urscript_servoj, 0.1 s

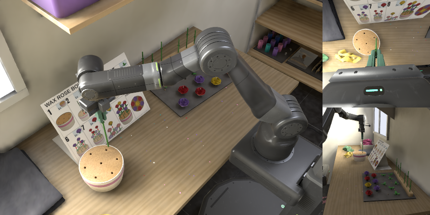R joints -50 49 48 0 84 50, 523 453 1110, 0 -1 -100, 0 -100 1, 5. Torso joints 525. Base. Camera -121 824 1988, 45 -47 -76, -72 -69 0
servoj([-0.8771, 0.8532, 0.8352, -0.0058, 1.4580, 0.8777])
rq_move(243)
set_torso([0.525])
set_base([0.000, 0.000, 0.0000])

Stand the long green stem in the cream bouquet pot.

servoj([-0.9343, 0.9111, 0.7261, -0.0021, 1.5053, 0.9341])
rq_move(245)
